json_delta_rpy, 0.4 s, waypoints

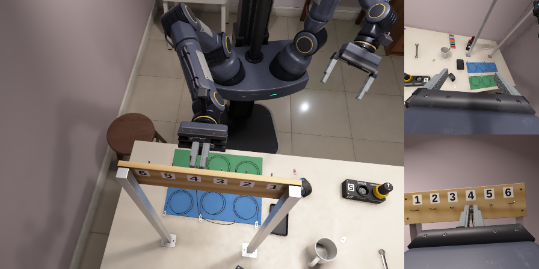R 733 -311 1400, 92 -18 36, -20 -98 0, 9. L 446 147 1248, 64 -49 -60, -42 -87 26, 110. Base. Camera 979 -308 1957, -50 2 -87, 8 100 -3

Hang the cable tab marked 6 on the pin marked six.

{"right": {"position": {"x": -12.8, "y": 1.9, "z": 8.3}, "rotation": {"roll": 2.6, "pitch": 8.4, "yaw": 0.2}, "grip": 0.00}, "left": {"position": {"x": 0.1, "y": -0.1, "z": 0.0}, "rotation": {"roll": 0.0, "pitch": -0.1, "yaw": 0.0}}, "base": {"forward": 0.1, "left": 0.0, "turn_left": 0.0}}
